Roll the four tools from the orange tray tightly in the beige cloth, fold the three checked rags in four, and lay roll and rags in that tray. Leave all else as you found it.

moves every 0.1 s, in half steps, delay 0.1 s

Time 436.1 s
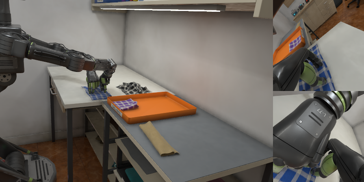C518 R449623638500600502457498590035t513507624i521556625m504557625r490540566l479539559e424560553 L434621619501600498457502590035t513494624i521445625m504444625r490460566l479461560e360568678

Lt501486501
Lt501487500
Lt502486499i500499500
L496504499
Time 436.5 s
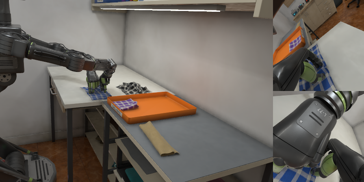C518 R449623638500600502457498590034t513507624i521556625m504557625r490540566l479539559e424560554 L434621619501600499457502590021t514480625i521444626m504444625r490460566l479461560e360567678

hold
hold
Lt502498500
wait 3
Rt502514500
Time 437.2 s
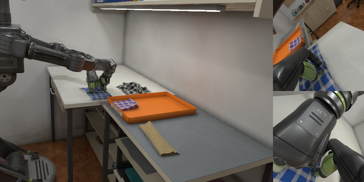C518 R449623638500600502457498590034t513507624i521556625m504557625r490540566l479539559e424560553 L434621619501600499457502590012t514470625i521444625m504444625r490460566l479461560e360567678

Rt501514501
Rt501513500
Rt501512500
Rt502513500
